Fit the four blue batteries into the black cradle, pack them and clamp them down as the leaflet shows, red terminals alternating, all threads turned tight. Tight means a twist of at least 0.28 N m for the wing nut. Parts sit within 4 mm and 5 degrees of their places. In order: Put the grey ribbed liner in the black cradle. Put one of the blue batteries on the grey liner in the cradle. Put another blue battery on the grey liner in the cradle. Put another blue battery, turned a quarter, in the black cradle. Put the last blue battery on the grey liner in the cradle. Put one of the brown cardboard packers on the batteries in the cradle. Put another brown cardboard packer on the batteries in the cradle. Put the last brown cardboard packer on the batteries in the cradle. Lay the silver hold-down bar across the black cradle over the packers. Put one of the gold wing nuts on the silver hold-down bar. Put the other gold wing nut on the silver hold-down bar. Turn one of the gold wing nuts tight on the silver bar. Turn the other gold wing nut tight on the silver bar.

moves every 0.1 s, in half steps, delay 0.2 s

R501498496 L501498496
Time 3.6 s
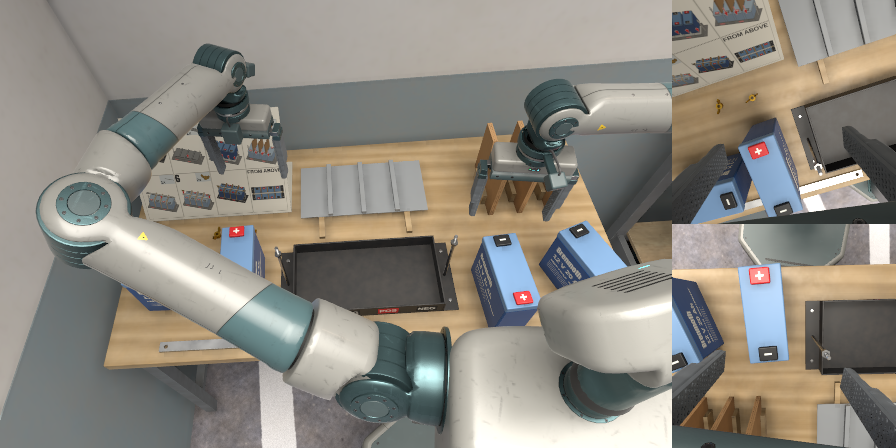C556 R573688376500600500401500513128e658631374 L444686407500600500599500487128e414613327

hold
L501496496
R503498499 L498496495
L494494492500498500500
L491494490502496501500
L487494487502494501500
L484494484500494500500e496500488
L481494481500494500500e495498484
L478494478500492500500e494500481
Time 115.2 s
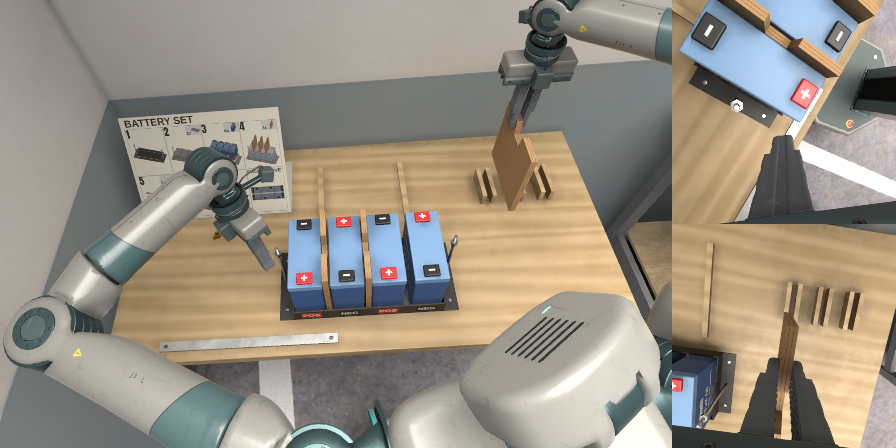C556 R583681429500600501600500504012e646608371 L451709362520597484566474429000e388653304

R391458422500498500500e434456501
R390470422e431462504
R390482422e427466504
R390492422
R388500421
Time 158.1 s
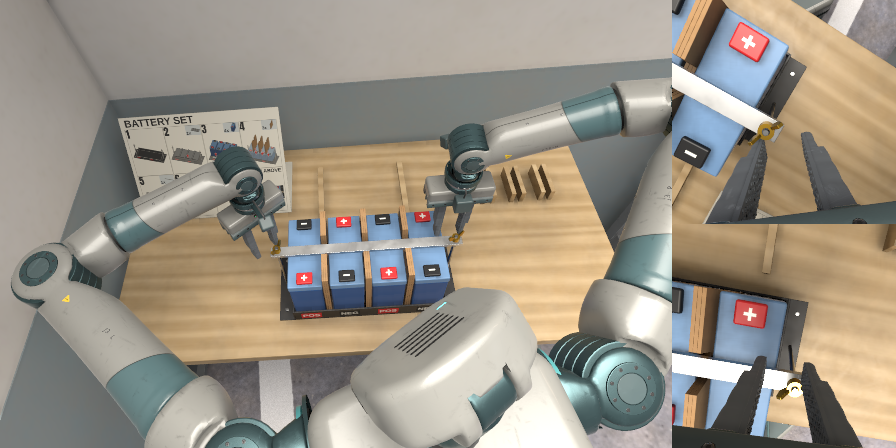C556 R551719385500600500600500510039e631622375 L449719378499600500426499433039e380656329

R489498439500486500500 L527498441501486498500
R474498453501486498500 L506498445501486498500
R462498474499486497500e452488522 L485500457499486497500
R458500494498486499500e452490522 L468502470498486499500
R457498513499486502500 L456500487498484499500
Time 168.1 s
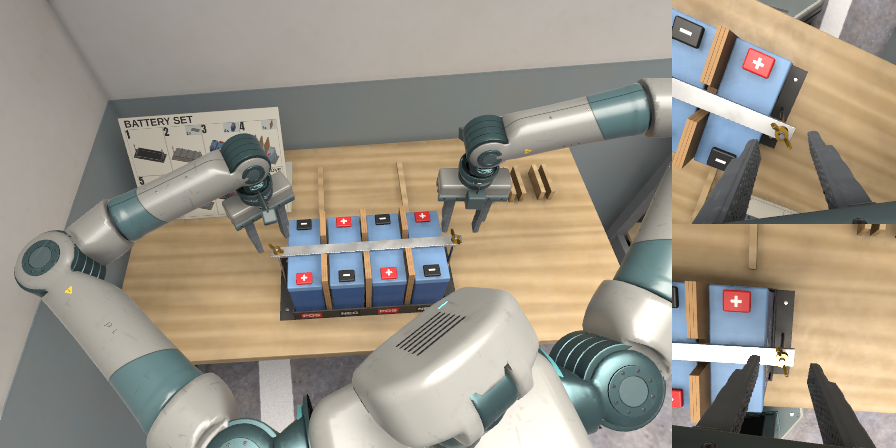C556 R555706382500600500600500495053e637616368 L451706378499600500417499444053e381649331

R515468499 L487468502
hold
L496494499500500500500
L499498497
hold
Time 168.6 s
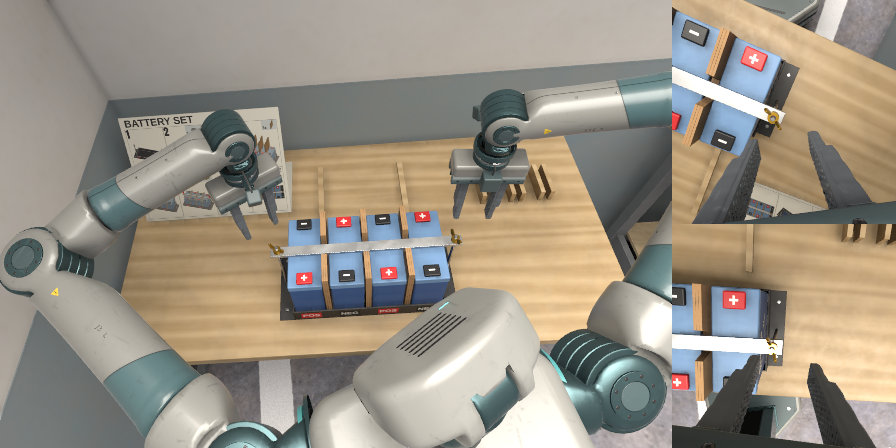C556 R559697382500600500600500496053e641614365 L448697378499600500417499444053e381645329

hold
hold
hold
L500500500
hold
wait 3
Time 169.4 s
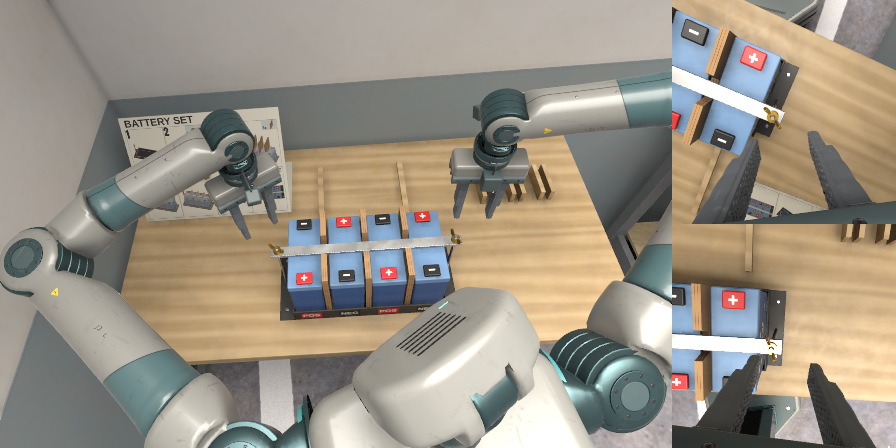C556 R559697382500600500600500496053e641614365 L448697378500600500417499444053e381645329

hold
hold
hold
hold
hold
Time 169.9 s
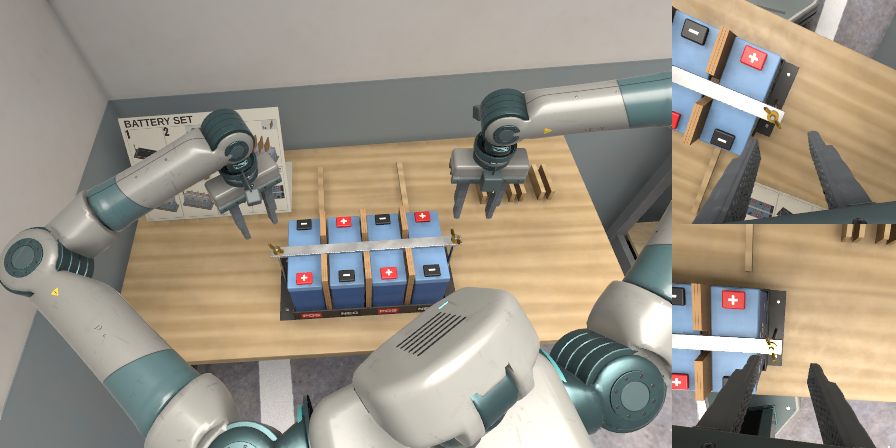C556 R559697382500600500600500496053e641614365 L448697378500600500417499444053e381645329

hold
hold
hold
hold
hold
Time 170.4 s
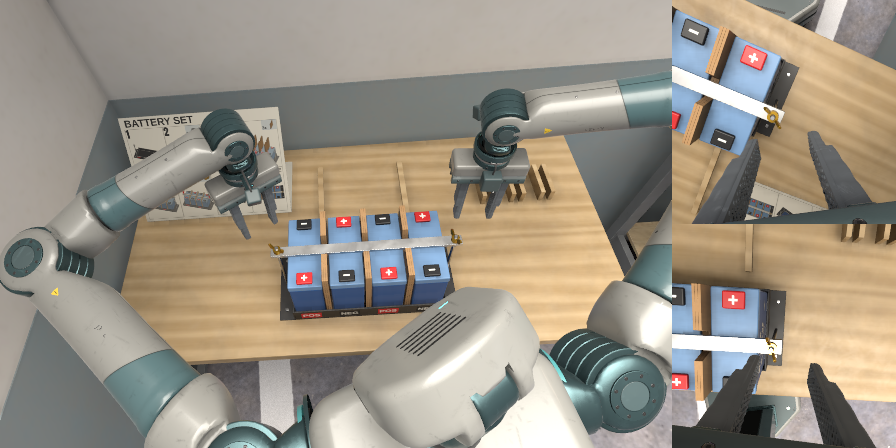C556 R559697382500600500600500496053e641614365 L448697378500600500417499444053e381645329

done
